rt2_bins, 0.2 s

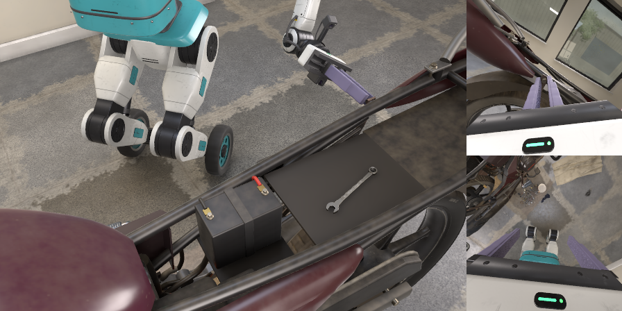R 373 10 1042, 0 0 -100, 0 -100 0, 128. L 289 706 763, 71 71 0, 56 -56 61, 17. Camera 1054 698 1354, -65 -25 -72, -31 95 -5

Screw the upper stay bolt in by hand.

0 128 128 128 128 128 128 0 128 128 128 66 70 138 221
